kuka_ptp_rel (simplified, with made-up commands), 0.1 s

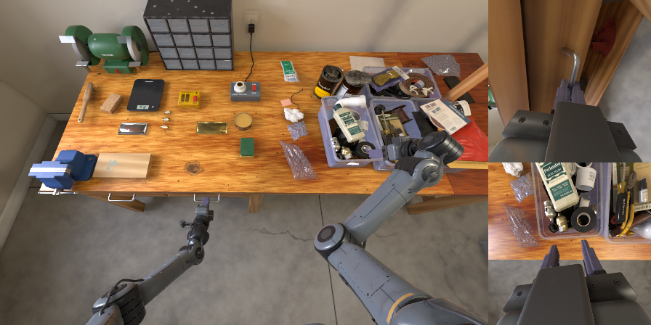R joints 22 -3 54 102 -7 -99 -47, 459 -539 364, 39 0 -92, 0 -100 -1, 45. L joints 13 16 -77 47 35 -11 -33, 457 142 34, 81 -13 -57, -57 9 -82, 10. Torso joints 654. Base. Head -8 67. Camera 218 -9 1020, 39 -6 -92, -15 -99 0

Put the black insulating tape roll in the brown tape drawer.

R: PTP_REL {A1 -0.27, A2 1.88, A3 -1.78, A4 -2.56, A5 0.16, A6 -0.40, A7 1.32}
L: PTP_REL {A1 -1.03, A2 0.84, A3 -0.25, A4 1.55, A5 0.96, A6 -0.31, A7 -0.48}
L: GRIP(0.2)
